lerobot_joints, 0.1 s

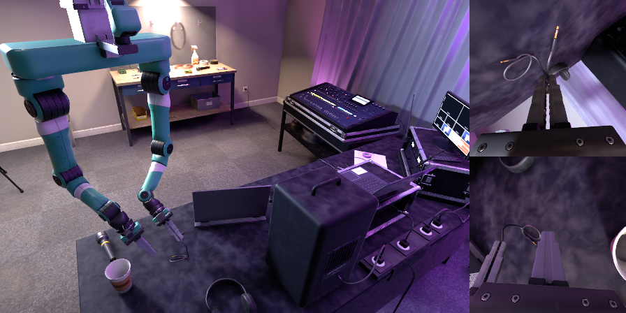R joints -14 -14 93 16 -45 -159, 294 -76 112, 49 33 -81, -13 -89 -44, 0. L joints -65 -2 55 107 58 -100, 284 59 88, 85 11 -52, 22 82 53, 4. Torso joints 444. Base. Camera 1018 -356 1007, -60 61 -52, 70 71 2
{"right_j1.pos": -14.1, "right_j2.pos": -14.4, "right_j3.pos": 93.0, "right_j4.pos": 16.2, "right_j5.pos": -45.4, "right_j6.pos": -159.3, "right_grip.pos": 0, "left_j1.pos": -65.0, "left_j2.pos": -2.5, "left_j3.pos": 54.6, "left_j4.pos": 107.5, "left_j5.pos": 58.5, "left_j6.pos": -100.4, "left_grip.pos": 5, "t1.pos": 444.1, "forward.pos": 0.0, "left.pos": 0.0, "turn_left.pos": 0.0}

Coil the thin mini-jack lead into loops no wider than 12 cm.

{"right_j1.pos": -14.1, "right_j2.pos": -14.4, "right_j3.pos": 93.0, "right_j4.pos": 16.3, "right_j5.pos": -45.4, "right_j6.pos": -159.4, "right_grip.pos": 0, "left_j1.pos": -66.7, "left_j2.pos": 4.8, "left_j3.pos": 44.1, "left_j4.pos": 110.0, "left_j5.pos": 57.0, "left_j6.pos": -95.7, "left_grip.pos": 0, "t1.pos": 444.1, "forward.pos": 0.0, "left.pos": 0.0, "turn_left.pos": 0.0}
